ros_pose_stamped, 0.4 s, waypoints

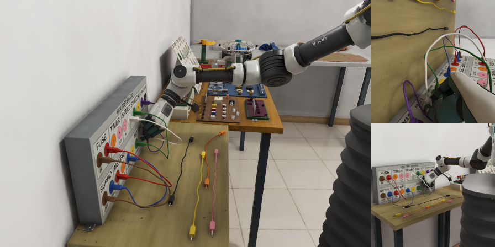R 506 -597 63, 63 -36 -68, 35 92 -17, 0, tips 19 38 123, 16 57 126, 6 45 63, -10 43 56, -22 42 51. Base. Camera 752 303 532, -37 -83 -42, -91 41 0
pose: {position: {x: 0.5062, y: -0.5975, z: 0.0629}, orientation: {x: 0.133, y: 0.907, z: -0.147, w: 0.371}}
gripper: {position: 0.0000}
thumb: {thumb_x: 0.0192, thumb_y: 0.0375, thumb_z: 0.1231}
index: {index_x: 0.0159, index_y: 0.0575, index_z: 0.1265}
middle: {middle_x: 0.0065, middle_y: 0.0454, middle_z: 0.0632}
ring: {ring_x: -0.0102, ring_y: 0.0429, ring_z: 0.0560}
little: {little_x: -0.0217, little_y: 0.0420, little_z: 0.0511}
base: {forward: 0.0000, left: 0.0000, turn_left: 0.000}

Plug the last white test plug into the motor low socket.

pose: {position: {x: 0.5047, y: -0.5942, z: 0.0616}, orientation: {x: 0.133, y: 0.905, z: -0.148, w: 0.376}}
thumb: {thumb_x: 0.0186, thumb_y: 0.0635, thumb_z: 0.1113}
index: {index_x: 0.0222, index_y: 0.0253, index_z: 0.1105}
middle: {middle_x: 0.0065, middle_y: 0.0448, middle_z: 0.0635}
ring: {ring_x: -0.0108, ring_y: 0.0433, ring_z: 0.0564}
little: {little_x: -0.0213, little_y: 0.0420, little_z: 0.0511}
base: {forward: 0.0005, left: -0.0004, turn_left: 0.000}
